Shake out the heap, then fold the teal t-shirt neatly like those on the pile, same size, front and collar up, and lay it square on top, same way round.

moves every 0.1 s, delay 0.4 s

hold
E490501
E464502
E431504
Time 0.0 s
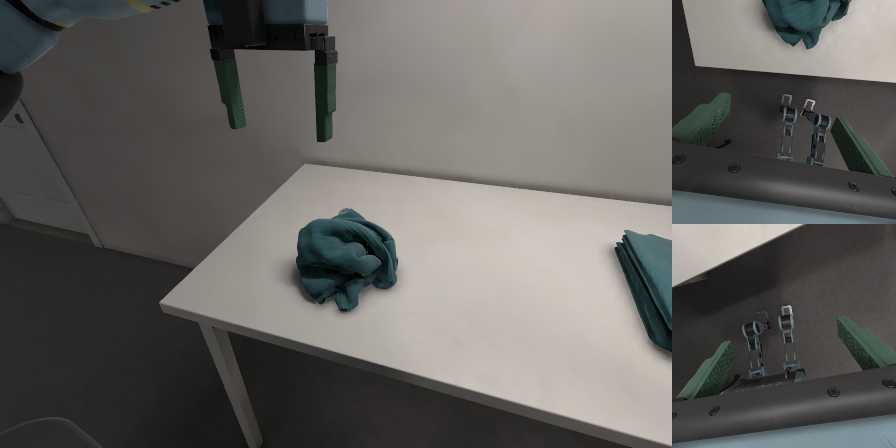C534 R564524267501600500591499459110e613507221 L481526333499600500591501458110e417507309 E525533

E403506
E392507
E403506
E432504
hold
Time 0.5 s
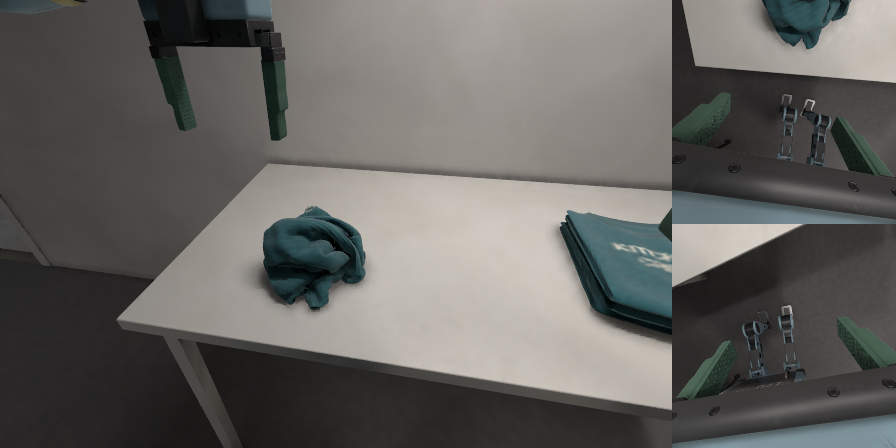C534 R558524274501600500595499470110e613507234 L468525330499600500595501470110e408507298 E518534

hold
hold
hold
hold
hold
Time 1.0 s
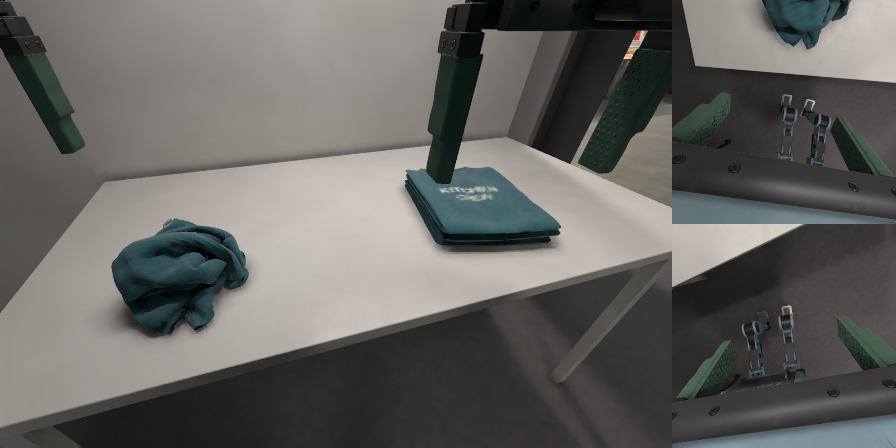C536 R531524296500600501599499516110e597506284 L425525306499600500599501515110e386506250 E492535

hold
B505502504
B517508512
B531515521
B543521528
B548524532
B547524532
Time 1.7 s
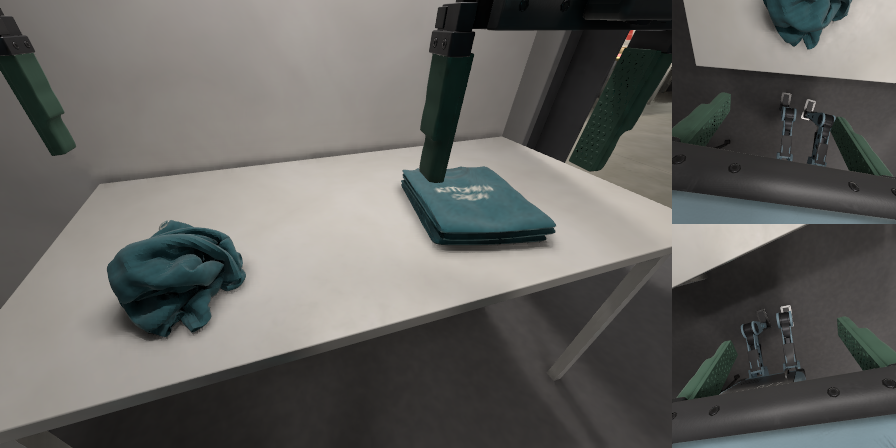C535 R530523296500600501599500517110e597506285 L424524305499600500599501516110e386506250 E491535

B540520528
B529514520
B515507510
hold
hold
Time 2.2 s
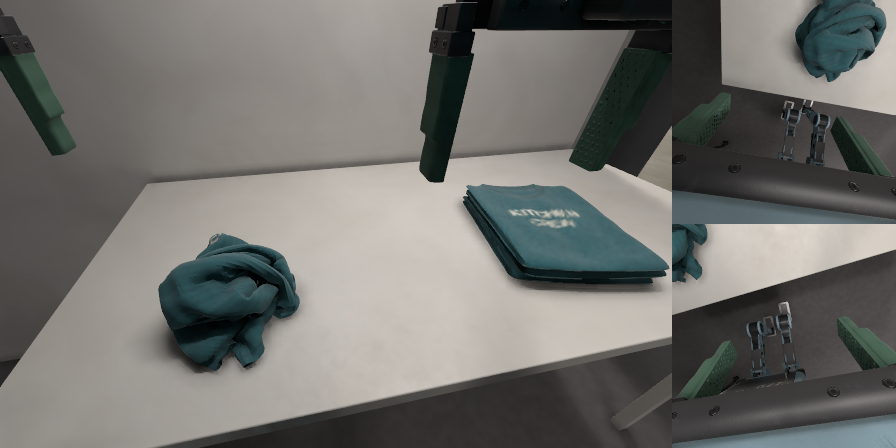C536 R530524296501600500599499517110e597506285 L424525305499600500599501516110e386506249 E491535

hold
hold
hold
hold
hold
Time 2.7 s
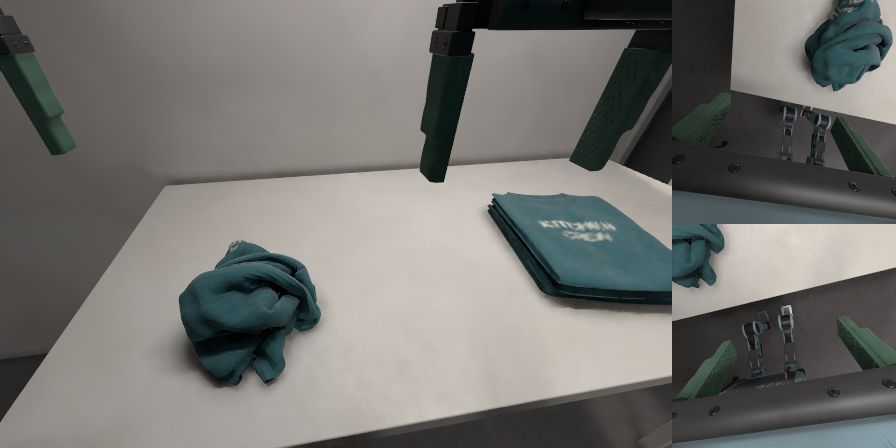C536 R530524296500600501599499517110e596506286 L424525305499600500599501516110e385506249 E491535

hold
hold
E503504
E513520
E526540
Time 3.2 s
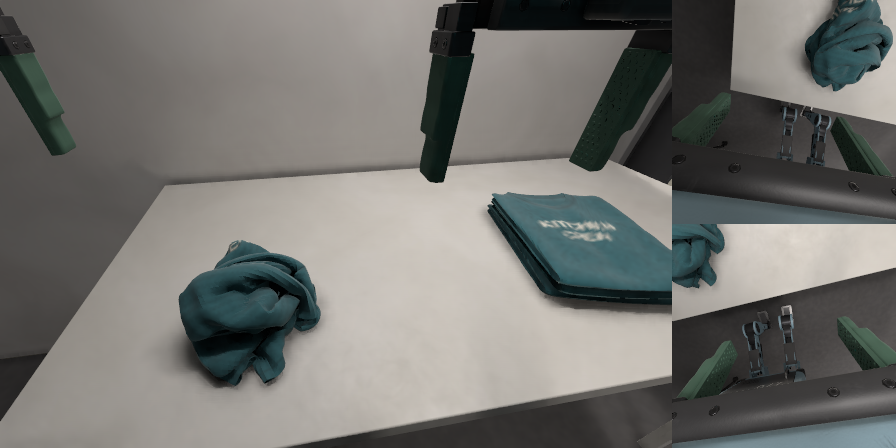C536 R530524296500600501599500517110e597506285 L424525305499600500599501516110e385506249 E491535

E532549
E525539
hold
hold
hold
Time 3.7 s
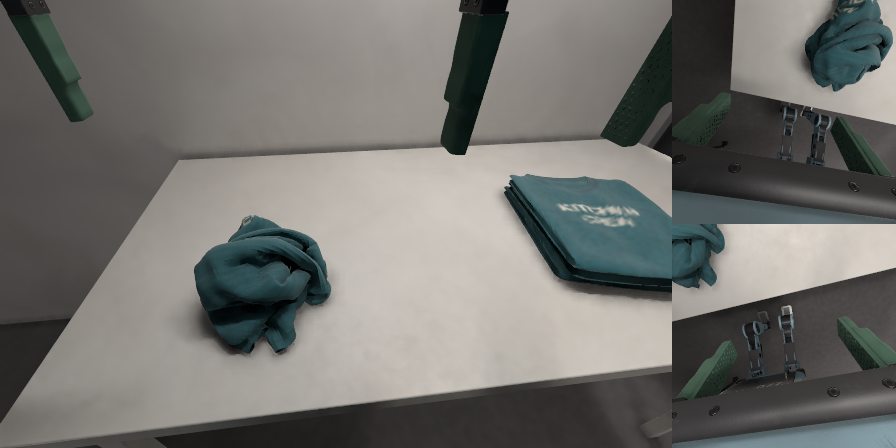C541 R534521295500600501599499510110e600504280 L430522310499600500600501510110e387504257 E495541

hold
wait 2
L512515498500500500460
L524529496500500500460
L529535496500500500460
L529534496500500499468
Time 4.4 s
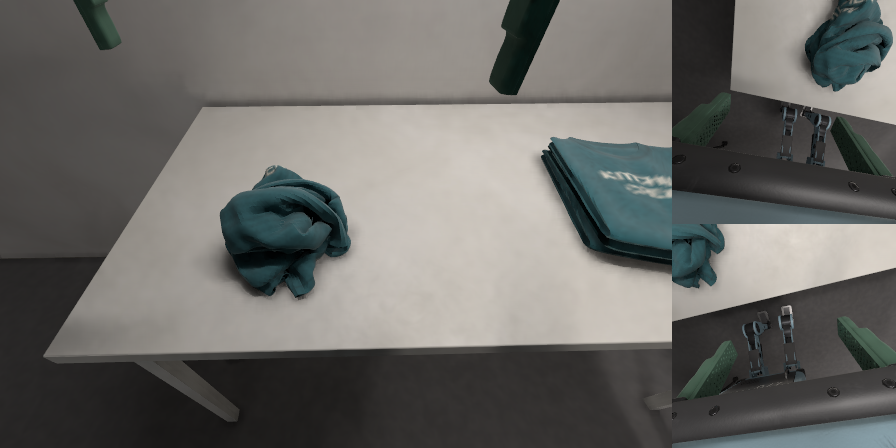C547 R539519293501600501600499504110e603501274 L435520316499600500600501503110e389502265 E499547

L529535496e505508509
L529535496e507508510
L529534495e509508511
L529535495e511508512
L528534496
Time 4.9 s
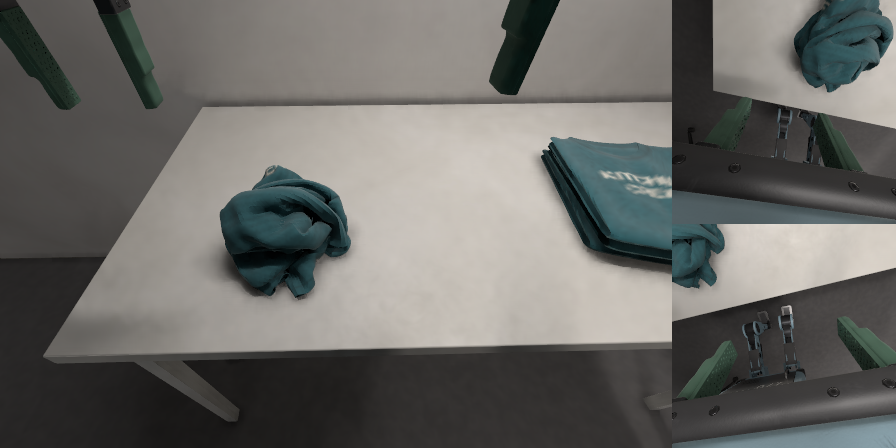C547 R539519293500600501600499504110e603501274 L446534314499600500600501503062e390506269 E499547

L528535496
L528535496
L529534495
L528534495
L526534496e518510512
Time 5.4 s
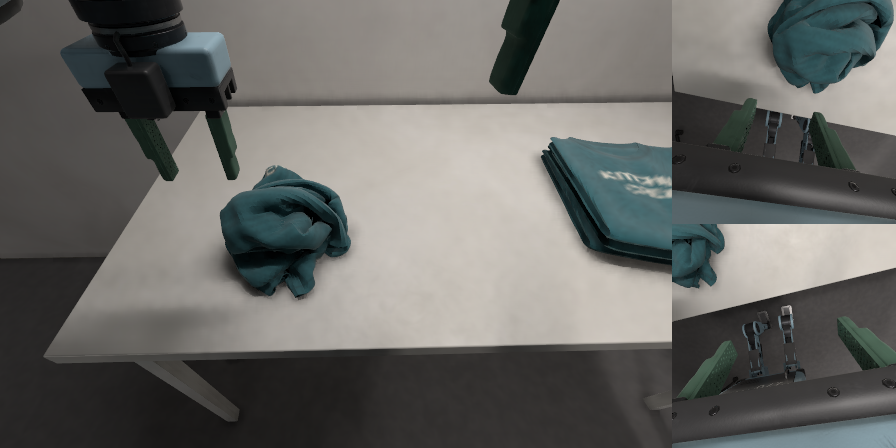C547 R539519293501600501600499504110e603501274 L461551312499600500600501503058e395510275 E499547

L524533496e517511511
L521530497500500499500e515512510
L515529498e511512508
L510527499
L506526499
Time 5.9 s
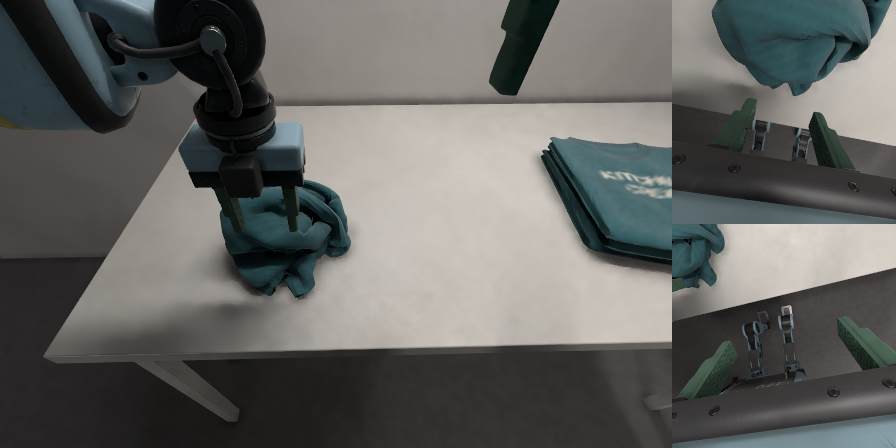C547 R539519293501600501600499504110e603501274 L477572310499600500600501503058e405517283 E499547

L503524499
L501523499
L500521500
L500513500
hold
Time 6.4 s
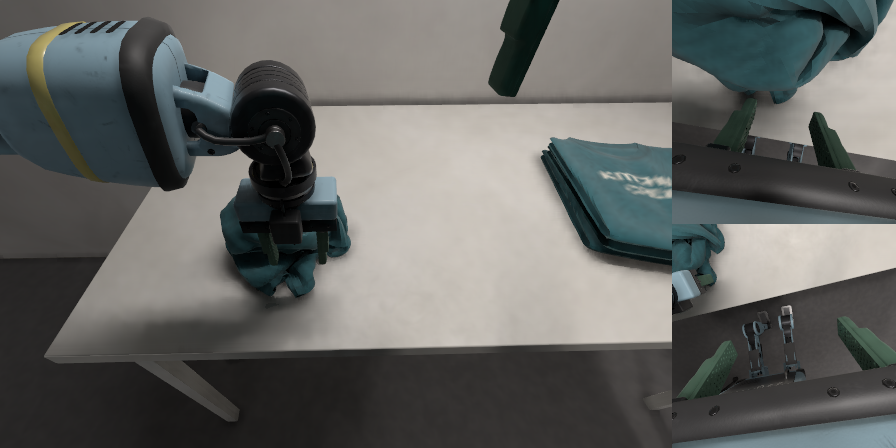C547 R539519293501600501600499504110e603502274 L484586309500600500600500503058e411524288 E499547

hold
hold
L500501500
L500503499
L499505499
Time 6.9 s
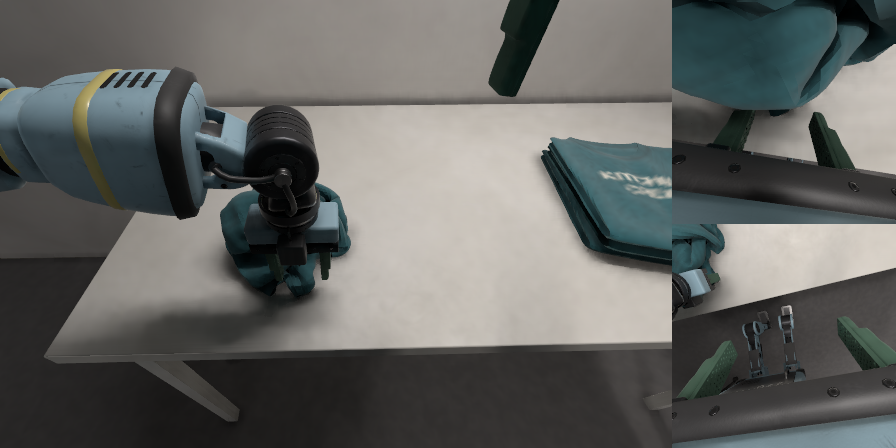C547 R539519293500600501600499504110e603502274 L485596309500600500600500503058e411529289 E499547

L499506499
L499506498
L500505498
L500505499
L500506499
L499506498
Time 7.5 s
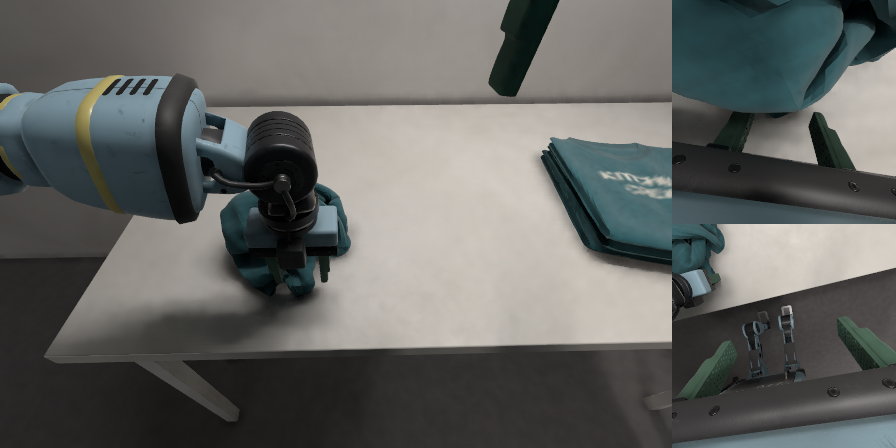C547 R539519293500600501600499504110e603502274 L485598309500600500600500503058e411530289 E499547

L499505498
L499505499
L500506499
L500506499499500500500
L500505499e503499501
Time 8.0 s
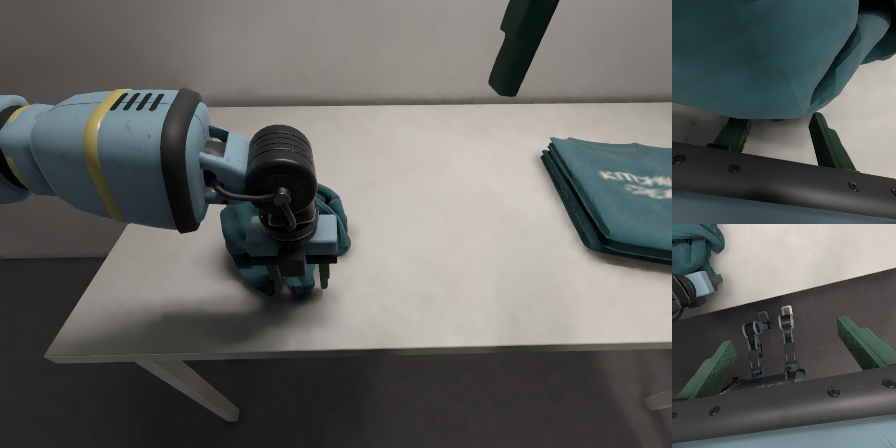C547 R539519293500600501600499504110e603502274 L484601308500600500600500503058e411531289 E499547

L500504500
L500504500
L500505500
L500500500
hold
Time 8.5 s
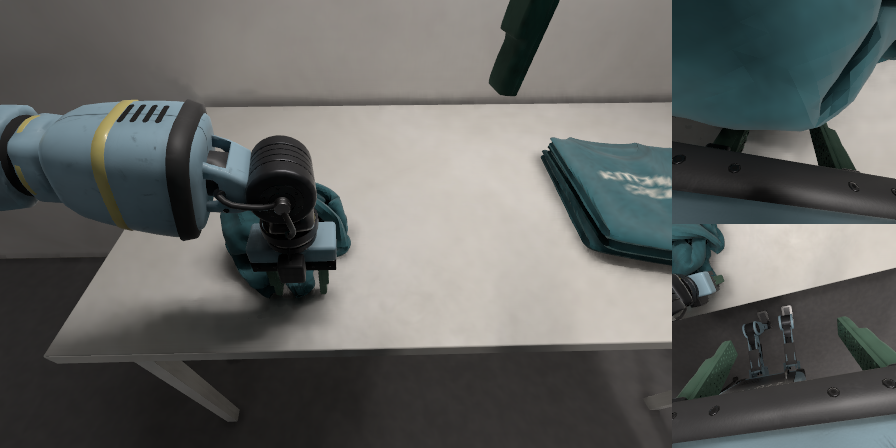C547 R539519293500600501600499504110e603502274 L484604307500600499600500503058e411532289 E499547

hold
hold
hold
hold
hold
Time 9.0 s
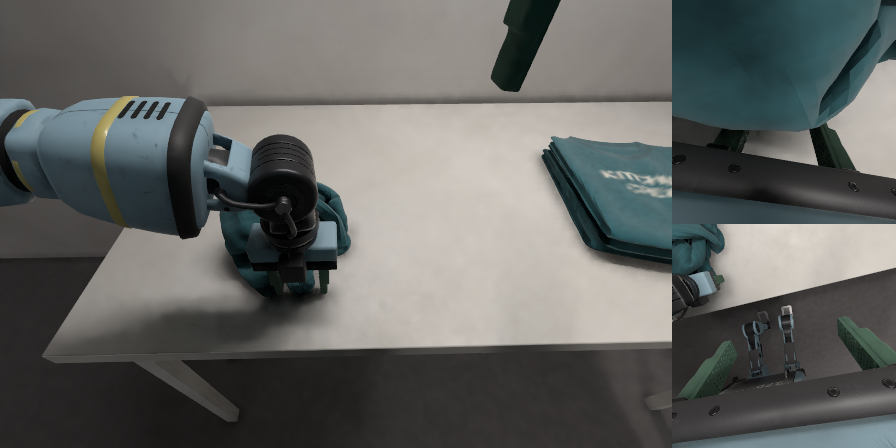C547 R539518293501600501600499504110e603501274 L484603307500600500600500503058e411531289 E499547

L500501500
L500502500
hold
L500502500500500500490
hold
L500501500500500500489
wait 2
L500501500
L500502500
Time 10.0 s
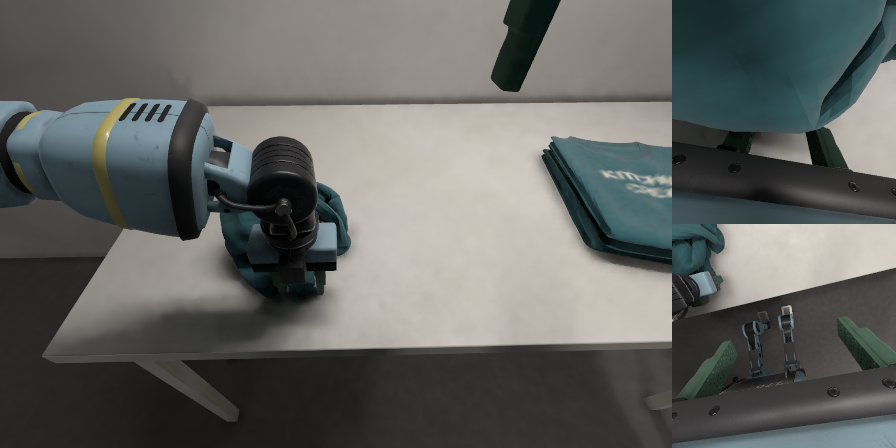C547 R539518293501600501600499504110e603501274 L484604307500600500600500503048e411531289 E499547

L500502500
L500502500
L500503500
hold
hold
L500502500
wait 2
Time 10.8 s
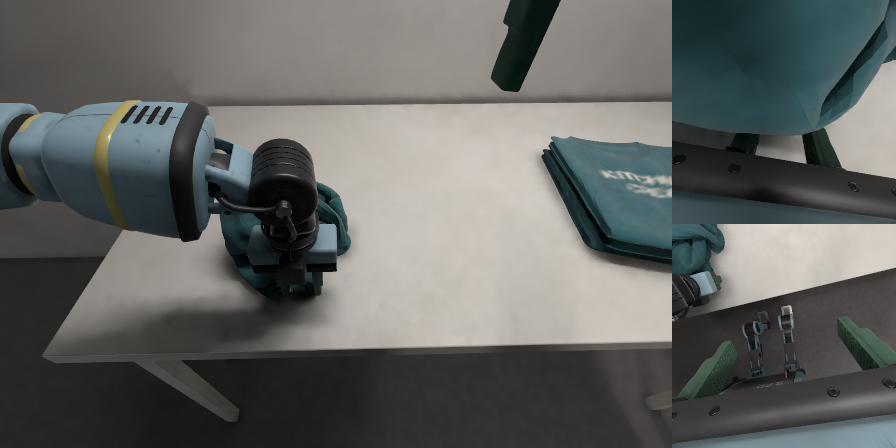C547 R539518293500600501600499504110e603501274 L484604307499600500600501503039e411532289 E499547

hold
hold
hold
hold
hold
hold
hold
L500503500
hold
L500502500
hold
hold
hold
hold
hold
hold
hold
L500503500
hold
L500502500
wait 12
L500503500
hold
L500502500
hold
hold
L500502500500500499490
hold
hold
hold
hold
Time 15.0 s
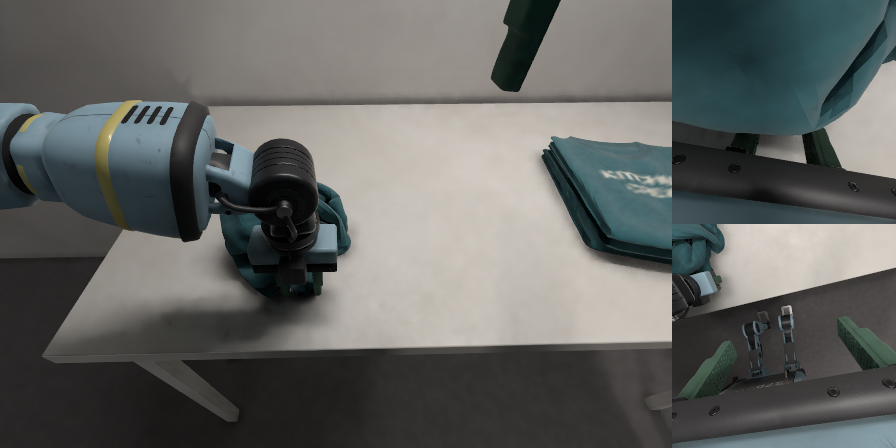C547 R539518293501600501600499504110e603501274 L484604307499600500600501503039e411532289 E499547

hold
L500502499500500500490
hold
L500502500499500500490
hold
L501502500500500500495
L501502500500500500495
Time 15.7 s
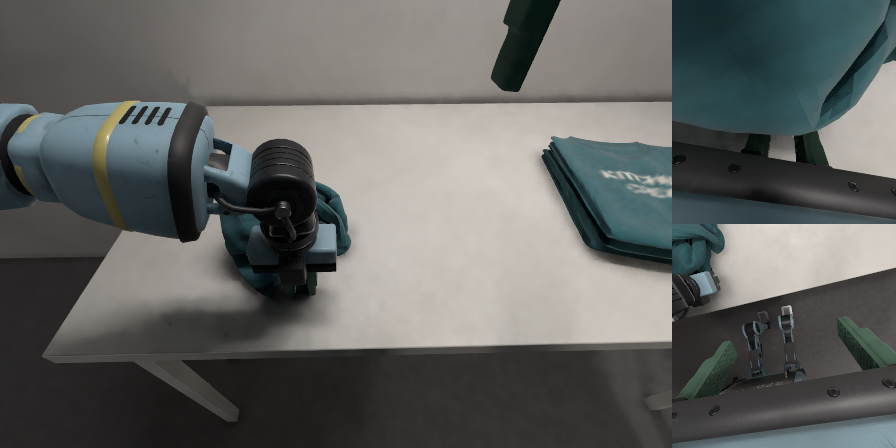C547 R539518293501600501600499504110e603501274 L484604307500600500600500504020e411532289 E499547

hold
hold
hold
hold
hold
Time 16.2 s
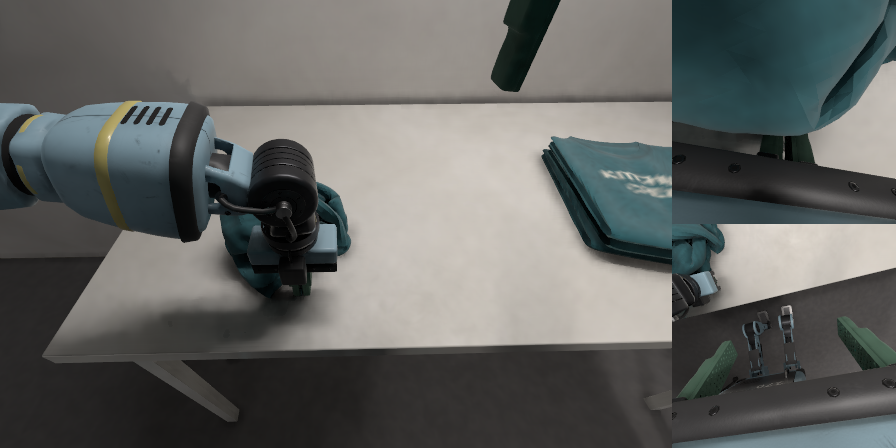C547 R539518293501600501600499504110e603501274 L484604307500600500600500504005e411532289 E499547

hold
L496485504502502499500
L492467508503504499500
L490458510504505500490
L490459510504505500500
L490458511505504500500e489478490
L490458512505504500500e491478490
L491458511504505500500e492480490
L491459510504505500500e492482490
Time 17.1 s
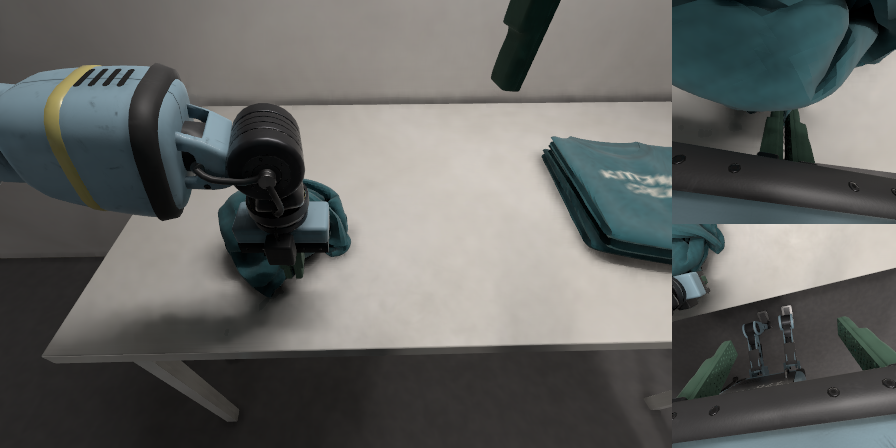C547 R539518293500600501600499504110e603501274 L482593310500600504600500499004e408526287 E499547

L490459511505504500500e494484491
L491458511505504499500e494483490
L492458510504505499500
L493458509505505500500
L495457510508503499500
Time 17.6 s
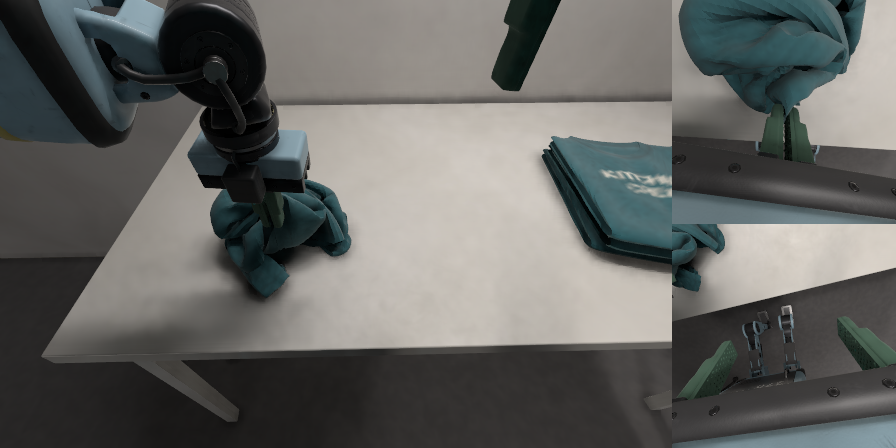C547 R539518293500600500600499504110e603501274 L476570315502599512600500490004e403515281 E499547

L497456510511502497500
L498455509513502496500
L498454509513502497500e496492493
L499454509513502497500
L500454509513502496500e499495496
